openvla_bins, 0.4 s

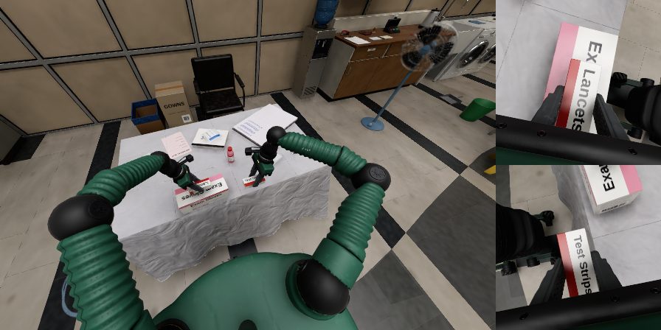R 27 71 773, -29 67 68, -34 -74 58, 40. L -246 103 834, 33 46 83, 42 71 -56, 45. Base. Camera 848, 0 -62 -79

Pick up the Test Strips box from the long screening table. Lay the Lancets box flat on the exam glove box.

128 128 128 128 118 118 72 129 131 134 128 128 129 85 128 128 128
